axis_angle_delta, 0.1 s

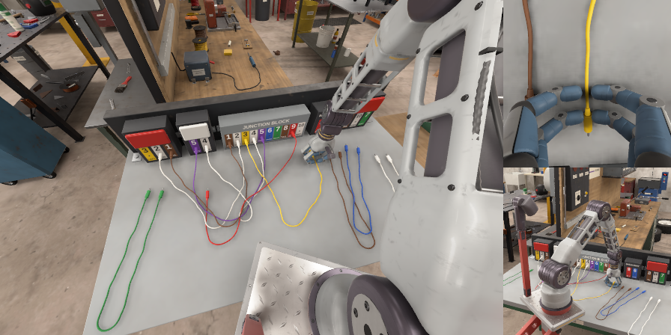R 761 72 -3, 2 1 -100, -44 90 0, 10, tips 18 -13 130, 18 13 130, -18 13 131, -18 -12 131. Base. Head 16 55. Camera 242 210 594, 55 16 -82, 28 -96 0

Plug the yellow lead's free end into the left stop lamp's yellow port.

position: 0.0 0.0 -0.1; gripper: 0.3; thumb: 0.0 0.2 0.1; index: 0.0 -0.5 0.1; middle: 0.0 0.1 0.0; ring: 0.0 0.0 -0.1
base: 0.0 0.0 0.0
